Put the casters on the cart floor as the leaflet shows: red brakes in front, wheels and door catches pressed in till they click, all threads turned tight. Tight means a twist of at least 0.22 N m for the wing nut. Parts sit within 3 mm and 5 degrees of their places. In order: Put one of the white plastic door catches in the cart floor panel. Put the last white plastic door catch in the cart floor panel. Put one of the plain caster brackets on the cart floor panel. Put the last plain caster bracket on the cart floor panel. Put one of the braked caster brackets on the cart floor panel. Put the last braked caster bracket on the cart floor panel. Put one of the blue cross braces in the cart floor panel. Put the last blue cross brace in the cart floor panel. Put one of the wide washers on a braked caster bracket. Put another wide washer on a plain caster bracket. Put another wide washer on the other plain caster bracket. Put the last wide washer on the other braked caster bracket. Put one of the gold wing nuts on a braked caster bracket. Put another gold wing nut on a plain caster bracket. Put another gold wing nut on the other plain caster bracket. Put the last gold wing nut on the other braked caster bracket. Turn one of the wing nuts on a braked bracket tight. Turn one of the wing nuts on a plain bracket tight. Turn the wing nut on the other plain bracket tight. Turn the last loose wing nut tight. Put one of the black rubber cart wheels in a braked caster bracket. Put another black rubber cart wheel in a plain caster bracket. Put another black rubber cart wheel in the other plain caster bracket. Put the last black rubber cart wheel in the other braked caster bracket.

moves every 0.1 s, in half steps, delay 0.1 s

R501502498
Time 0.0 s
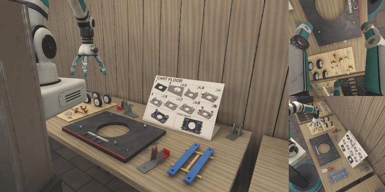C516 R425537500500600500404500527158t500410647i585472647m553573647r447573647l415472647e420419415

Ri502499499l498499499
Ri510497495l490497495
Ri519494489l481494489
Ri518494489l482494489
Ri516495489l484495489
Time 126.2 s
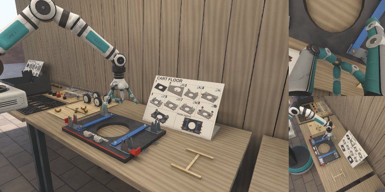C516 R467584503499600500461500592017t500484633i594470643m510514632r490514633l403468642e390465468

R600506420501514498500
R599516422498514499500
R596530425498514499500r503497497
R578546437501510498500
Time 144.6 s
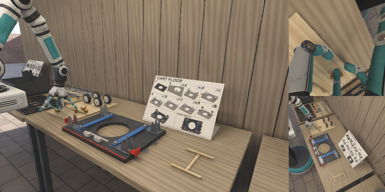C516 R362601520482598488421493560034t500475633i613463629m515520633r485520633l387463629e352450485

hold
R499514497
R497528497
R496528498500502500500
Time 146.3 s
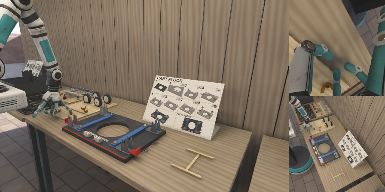C516 R355606512483598488421494560034t500475633i613463629m515520633r485520633l387463628e351451486

R506468502502494501500l504501504
R532472522508472497500l499500500
R559484541515450495500l498499498
R570492550518434492500
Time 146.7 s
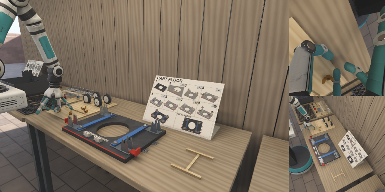C516 R360601516486598490413493548034t500475633i613463629m515520633r485520633l389464631e349448482

R573496549518428488500l499500499
R573500549517430485500l497499497
R567504547514440486500l497499497
R544516531508462490500l497499497
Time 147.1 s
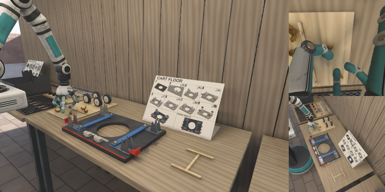C516 R376600527497600498400497497034t500475633i613463629m515520633r485520633l389464631e353449483

R517526511l497499497
R502520501501498498500
hold
hold
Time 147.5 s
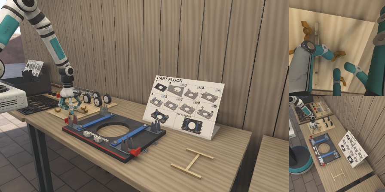C516 R380603530500600500401500486034t500475633i613463629m515520633r485520633l388464630e356452486

R500502500
R501506498
R498524495500502500500
R494540493500504500500
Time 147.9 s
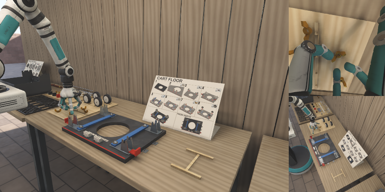C516 R380604530500600500401500486034t500475633i613463629m515520633r485520633l388463630e356452487

R496546494502504501500
R499540497
R501524498
R500508500500500500500
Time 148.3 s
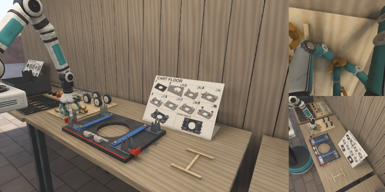C516 R379613529500600500401500488034t500475633i613463629m515520633r485520633l388463630e359457492

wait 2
Rt500502500m499499500r501499500l499500499
Rt500505500m497496500r503496500
hold
Rt500504500m497496500r503496500
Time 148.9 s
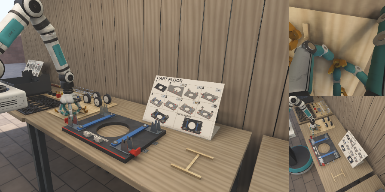C516 R379613529500600500401500488031t500477632i613463629m514519633r486519633l389464631e359458493

Rt500504500m497496500r503496500
Rt500504500m497496500r503496500
Rt500504500m497496500r503496500
Rt500505500m497496500r503496500
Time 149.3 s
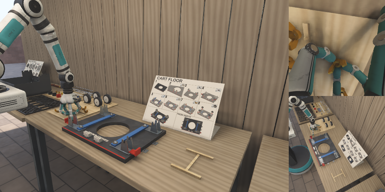C516 R379613529500600500401500488019t500482632i613463629m510514633r490514633l389464631e359458493

Rt500505500m499498500r503496500
Rt500501499m499499499r501499499
R499504497t500504496i496501503m497496496r502497496l501500500
Rt500506494i494502505m495494494r504494494l503501503
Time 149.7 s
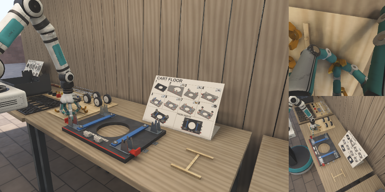C516 R379613529500600500401500488014t500485633i613463629m509513633r491512633l389464631e359458492

Rt500507494i494502505l506502505
R501502498t500507495i494502505m496494496l506502505
Ri494502505l507502505
Ri494502505
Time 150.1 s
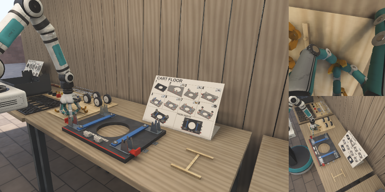C516 R379613529500600501401500488013t500485632i606465634m508512632r492511632l393465635e359458493

Ri494502505l506502505
R501500498
R500486500i494502505m497493495l506502505
R502468496499504502500
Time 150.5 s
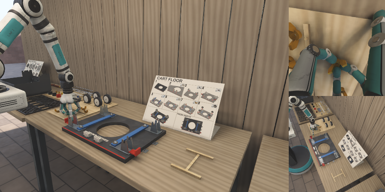C516 R380612529500600501401500488013t500485632i604466637m508512632r492511632l396466637e359457492

R509440484500518500500
R520418467500534500500
R535420441500554500500
R550436421497574501500
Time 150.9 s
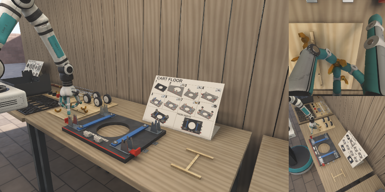C516 R383598524500600501400500507013t500485632i599468641m508512632r492511632l401468641e355450482

R556456411497584501500
R557472409500588500500
R559482409500590500500
R559488409498590499500
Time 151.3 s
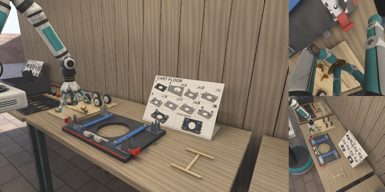C516 R395589505500600501424499565013t500485632i599468641m508512632r492511632l402468641e354443466

R559494409498590499500
R558498405498588499500
R562508402497588501500
R562522402498584499500
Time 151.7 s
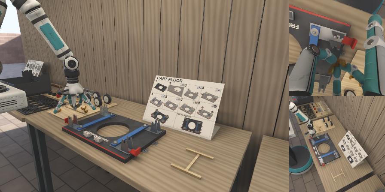C516 R407587485500600501481499598013t500485632i599468641m508512632r492511632l402468641e356441457

R551548422498568499500
R536566443498550499500
R520560472498528499500
R506542490
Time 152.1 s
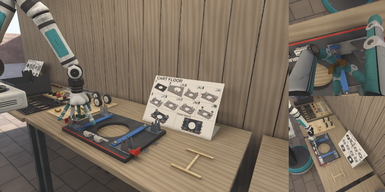C516 R417597470500600501527499596013t500485632i599468641m508512632r492511632l402468641e368445454

R501522498
hold
hold
hold
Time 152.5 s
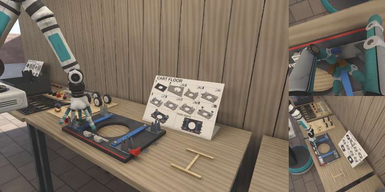C516 R417601470500600500528500596013t500485632i599468641m508512632r492511632l402468641e373448455

R500504500500502500500
R499508502501502503500
R499510502500500504500
R500512500
R500512500
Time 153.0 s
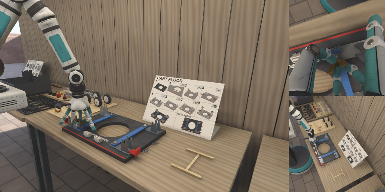C516 R417602470499600500529500596013t500485632i599468641m508512632r492511632l402468641e374449456

R500510500
R500510500r503495497
R498512499
R498512499
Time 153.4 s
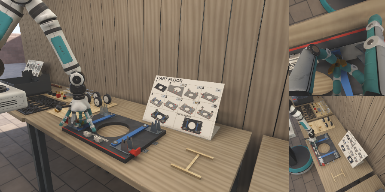C516 R418604470498600500529500596013t500485632i599468641m508512632r492511632l402468641e376450456

R500512500
R500508500
R500500500
hold
hold
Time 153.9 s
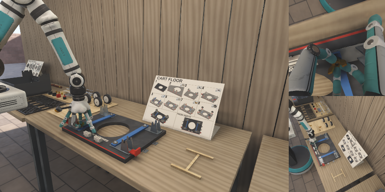C516 R417605470498600500529500596012t500485632i599468641m509511632r492511632l402468641e377451457

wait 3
R501500498t500505496m497495496r501497498
Rt500502499m499499499r500499499
R500498500t500499500m500500499r500501500l499500500
R500494500m500501500
R500482500t500499500r500501500
R497466501m501501500r499501500
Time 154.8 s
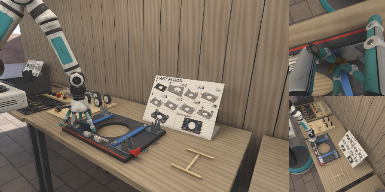C516 R418604470498600500529500596015t500483633i599468641m509512632r492512632l402468641e377450456

R487442512500498500500t500496500i503499498m502503500r497504500l497499498
R473426528500494500500t500493500i508497494m505506500r495506500l492497494
R449436555500488500500t500493500m505507500r494507500l490497492
R427460578499484502500t500495500i505499496l492497493
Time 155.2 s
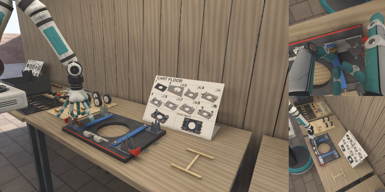C516 R413590475499600500526500597025t500479633i603466638m512516632r489516632l397467638e365444454

R415484591502480501500i507498494l493497494
R414498594502478501500i505499495l495498495
R414506594502478501500i506498494
R414508594502478501500
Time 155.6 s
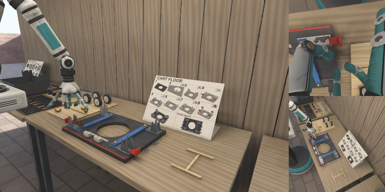C516 R395587494499600500511500599034t500475633i609465632m515520632r485520632l389464631e352440458

R413508592502478501500
R414508594502476501500l499500499
R414510594501476503500
R414514594501478503500
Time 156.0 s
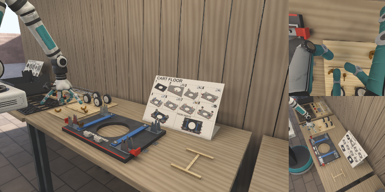C516 R377588515500600500493501600034t500475633i612464629m515520632r485520632l388463629e347441465

R415522593502480501500
R419532588502482501500
R436550571502486501500
R455564551503490503500
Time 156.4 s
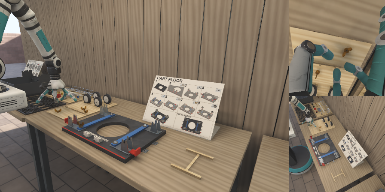C516 R359593534501600499479501598034t500475633i612464629m515520632r485520632l387463629e343445478

R477558525503494503500
R493540506
R501520498
R501508498
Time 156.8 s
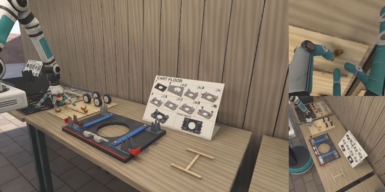C516 R354603539500600500476500597034t500475633i612464629m515520632r485520632l387463629e343451490

hold
hold
R501524498
R499546497
R499550497498500499500
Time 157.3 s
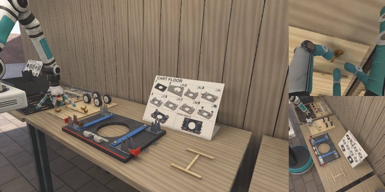C516 R354605539500600500476500597034t500475633i612464629m515520632r485520632l387463629e343453492

R501540498
R500524500
R501510498
Rm500500501r500500501
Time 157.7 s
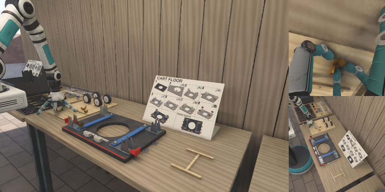C516 R354613539500600499476501597034t500475632i612464629m515520632r485520632l387463629e345458499

hold
Rt500501501m499500501
Rt500504501m497497501r503497501
Rt500505500
Rt500505500m497496500r503496500
Rt500505500m497496500r503496500
